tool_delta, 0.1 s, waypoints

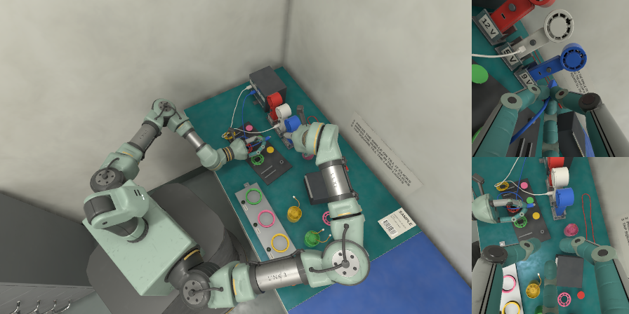R 151 770 464, -7 84 53, 97 19 -18, 30, tips 0 -23 147, 20 11 146, -20 12 147. L 32 989 592, 88 17 45, 14 -98 10, 1, tips 0 7 147, 8 -5 147, -8 -5 147. Base. Camera 1116, -7 88 46, 100 8 0

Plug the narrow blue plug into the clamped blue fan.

R500500500500500501501t500500500i500500500m500500500 L501493505500500500499t500491496i489506494m513507492 B500500499
